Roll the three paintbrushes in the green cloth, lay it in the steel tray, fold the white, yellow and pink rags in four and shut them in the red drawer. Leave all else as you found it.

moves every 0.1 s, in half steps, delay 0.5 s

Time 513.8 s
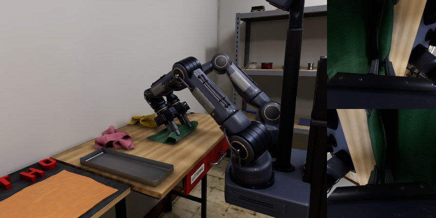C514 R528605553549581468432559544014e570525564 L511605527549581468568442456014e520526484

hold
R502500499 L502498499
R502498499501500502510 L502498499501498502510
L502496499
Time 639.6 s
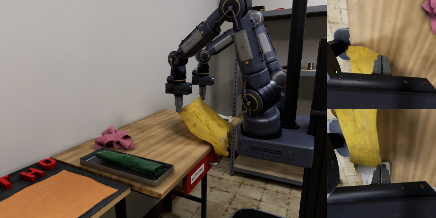C514 R549574579501600500414501551002e615473586 L512574519500600500414500552002e560470476

R460510527 L460510527
R459510525 L460508527
R459508525 L459506525
R460504524 L460504524
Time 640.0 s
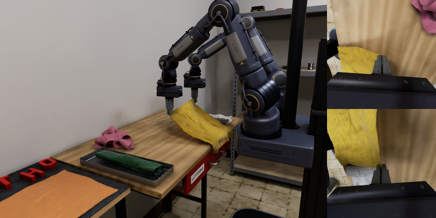C514 R539578585500600500414500552002e606478588 L502577525500600500414500552002e553474485

R465502523 L465502523
R481500514 L479500512
hold
hold
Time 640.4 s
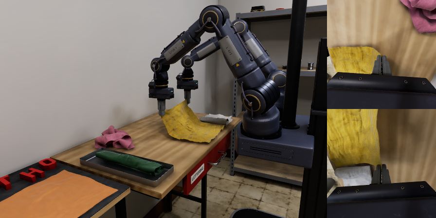C514 R530580591500600500414500552002e598483589 L493580531500600500414500552002e546478492

L503498500
hold
hold
R486500495 L488500494
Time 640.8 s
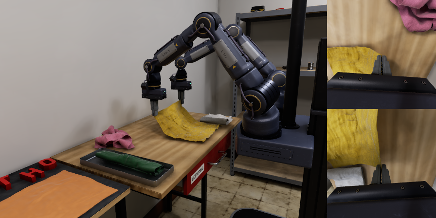C514 R522581595500600500414501552002e592487591 L485581535500600500414500552002e542482497

R471502491 L473502490
R465506489 L466504490
R467504489 L466504490
R469504491 L469502491
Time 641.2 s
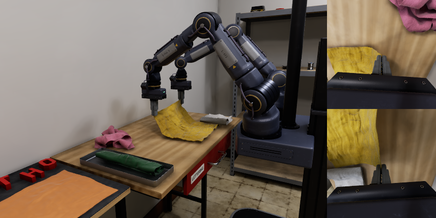C514 R522581595500600500414500552002e592487591 L485581535500600500414500552002e542482497

R471504491 L471504491
R484502495 L484502495
L495500496
hold
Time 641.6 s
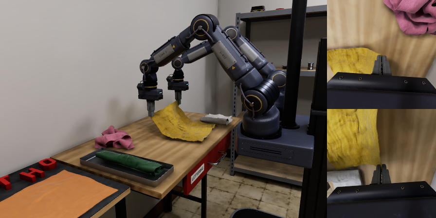C514 R517582594500600500414500552002e588490590 L480582534500600500414500552002e539485497

hold
hold
L503498500
R506494498 L510492497
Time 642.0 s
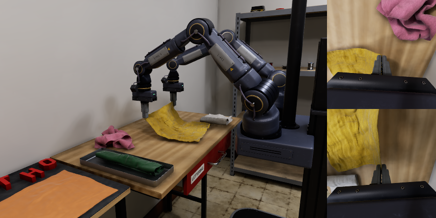C514 R511583592500600500414500552002e584494588 L474583532500600500414500552002e535488498

R521482495501498502500 L532482489502498503500
R533472491502496503500 L549474482504496505500
R539474489504494505500 L555474480502494503500
R539482489504494505500 L553480481501494502500
R539488489501496504500 L551486482502496503500
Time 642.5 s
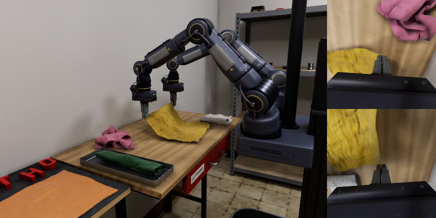C514 R511583592500600500414500552002e584494588 L474582532500600500414500552002e536487498

R541490488501496504500 L551492482502496503500
R542492487502494503500 L551494482502494503500
R542498487502494503500 L553498481501494504500
R544506486502496506500 L551506482502496506500
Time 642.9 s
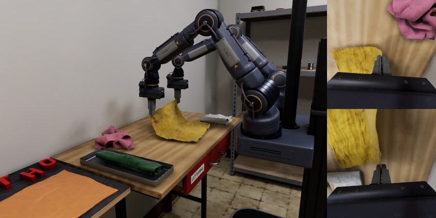C514 R518578590497600502413497549002e590488588 L484578528497600502413496549002e543481493

R545514484503496508500 L550514481502496506500
R545522484505496506500 L550522481505496506500
R547528483505496506500 L550528484505496506500
R545532484503494508500 L547532483503494508500
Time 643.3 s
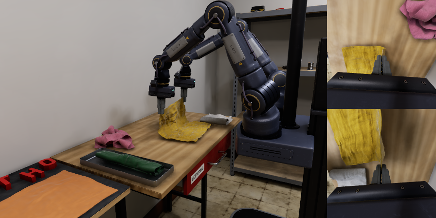C514 R526577588494600503411494545002e598482588 L494577524494600504411493546002e551475486

R544532486502496506500 L545532484502496506500
R542532487502498506500 L544530486502498506500
R539530486502498506500e507490483 L541530485502500506500
R539530486502500506500e502492479 L541532485504500505500
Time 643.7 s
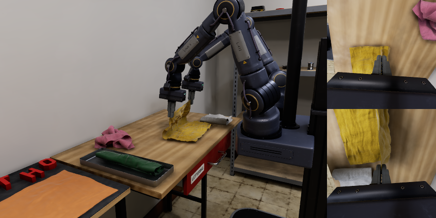C514 R536581584489599506410488543002e605478587 L505581521489599506411487543002e557471480

R538532487504500505500e498496480 L538534487504500505500
R536534489504500505500 L536534489502500506500
R529530492501500504500 L530528490502500506500
R516516495 L518516494
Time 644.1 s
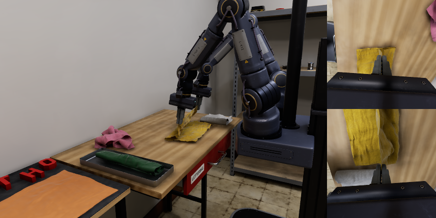C514 R545588581484599507410483540002e609475585 L515588517484598507410482540002e561470479

R506502498501500502500
hold
L502498499
hold
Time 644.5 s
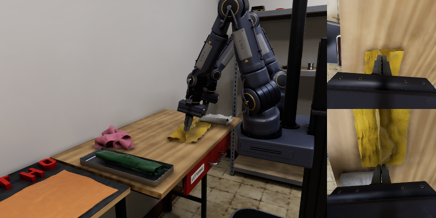C514 R552595579480598509411479540002e609474580 L523595515480598509411478540002e562470482

hold
R515512497501502502500 L512510496
R530524493502504503500 L523524494500504500500
R533528491504504505500 L525528494
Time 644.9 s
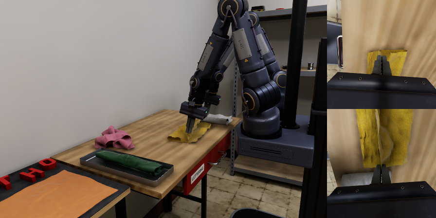C514 R553596578479597509411478540002e608474579 L524597514479597510411477540002e562470485

R529524492502504506500 L524524495500504500500
R524522492502504503500 L519520496500504500500
R521520495 L516518495
R518516494501502502500 L514516495501502502500
R515514497500502503500 L512514496
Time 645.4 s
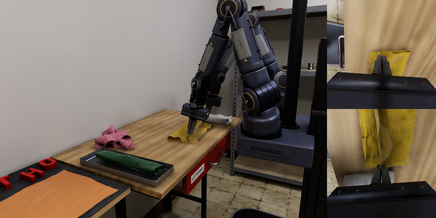C514 R556599578479597510412476541002e607474576 L526599514479597510412477541002e562470488

R510506497 L509508499500502500500
R504502499
hold
hold
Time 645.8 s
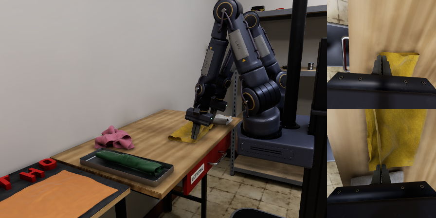C514 R561604576477596512413474543002e603475566 L530604513480597510413477543002e560472494

hold
R503484500500502500500 L501496502500502500500
R506472501500504500500 L501494502500504500500
R507476500499506498500 L502496503500504500500
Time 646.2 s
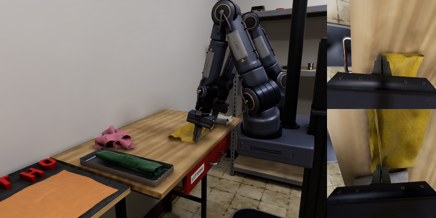C514 R563606576476596512414473543002e601476562 L531606512480597511413477544002e559473498

R507486500 L501496502500504500500
R509498499500504497500 L501498502
R510508497 L501502502
R512520496500502500500 L501506502
R513528493 L503506500
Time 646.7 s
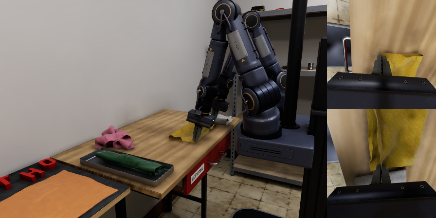C514 R564603576476596512415473545002e605474564 L531606512480597511414477546002e560473497

R509520496 L502504499
hold
R502500499500502500500
hold
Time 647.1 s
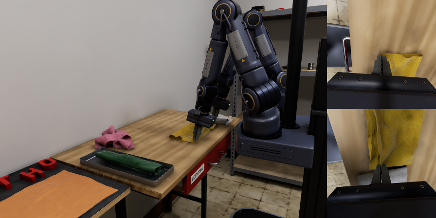C514 R565603575478597513416474547002e607473565 L531606513480597511415477547002e559473496

hold
R502498499500500500518 L502500499500500500518
hold
R503500500
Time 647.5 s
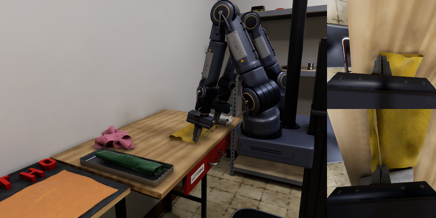C514 R567607575478597513416474548002e602475560 L531607513480597511415477547002e558473498

hold
hold
hold
hold
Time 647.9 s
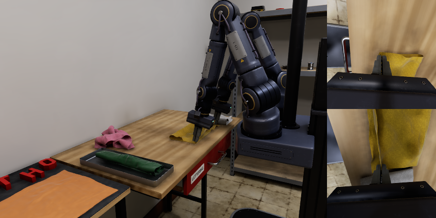C514 R567607574478597513416474548002e602475560 L531607513480597511415477547002e558473498

hold
R505482496499500498500 L505480496499502498500
R508466494496500495500 L510464493498504497503
R508462494495500494503 L511462492496506495500
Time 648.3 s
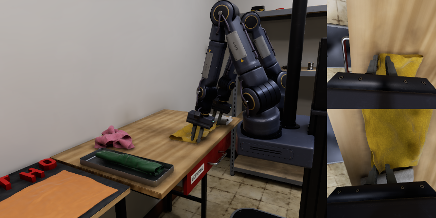C514 R567607574478597513416475548020e602475560 L531607513480597511415477547020e558473498

R504466499496498491500 L508468494495508494500
R496474498497488490500 L502476496495514496500
R489482495499476491500 L500484497496524498500
R480486492498472494500 L499488496494528499500
R470486490498472494500 L498488497494528499500
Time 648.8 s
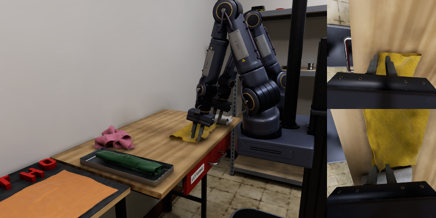C514 R567603574480597512416477549020e607473565 L532603512482598511415479548020e561471491

R462486488500472493500 L498490497494530499500
R452488485500470493500 L499490496494530499503
R447488482498472494500 L499490496496528498500
R443490479498472494500 L498490497496530498504
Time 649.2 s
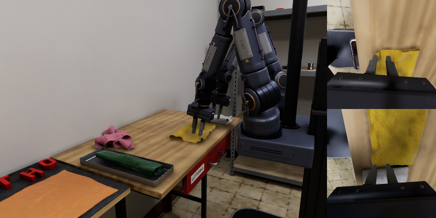C514 R567598573486599508410483541023e613472577 L533598511486599509421483559023e562469480

R444492477498472494500 L498492497494528499500
R441492476500470493500 L498494497494530499500
R444492474500470493500 L498496497494530499500
R444494471498472494500 L498496497494528499500
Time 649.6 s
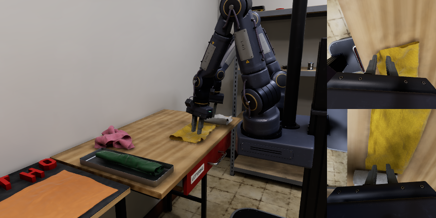C514 R558595571489599505403489521023e610474582 L532596511489599508436487575023e562470475

R451496469498472494500 L500496500494528499500
R454498467498470494500 L500498500496530498500
R461498467498470494500 L500498500499530498503
R463500465499470496500 L500498500499528498500
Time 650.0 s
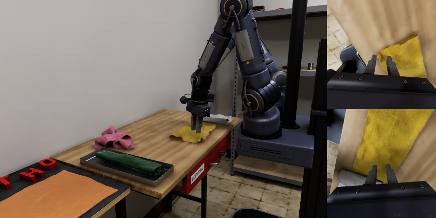C514 R545593566494600502400494499023e601479584 L531594510491599506454490588027e561470472

R463500463499468496500 L501498502502528499500
R463502463499466496500 L501500502502530499500
R463502460499468496500 L498500501502530499500
R462504458499468496500 L498500501500530497500
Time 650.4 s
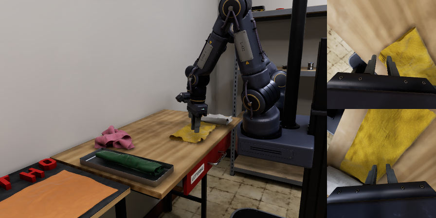C514 R533592558500600500403500474023e589487583 L530594510494600504477494597027e560470471

R461504457499468496500 L500502503500530497500
R463506455499468496500 L498502504502528499500
R463506453498468497500 L498502504502528499500
R461508449498468497500 L500502503502530499500
